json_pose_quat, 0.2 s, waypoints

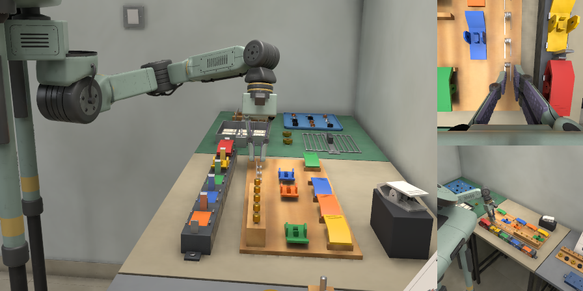R 661 -76 41, -10 -28 -95, -94 33 1, 14. Base. Camera 287 -1147 350, 24 94 -25, 97 -25 1
{"arm": {"position": [0.661, -0.076, 0.041], "rotation": [0.125, 0.574, -0.805, 0.085], "gripper": 0.014}, "base": [0.000, 0.000, 0.000]}

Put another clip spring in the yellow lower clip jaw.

{"arm": {"position": [0.659, -0.076, 0.035]}}
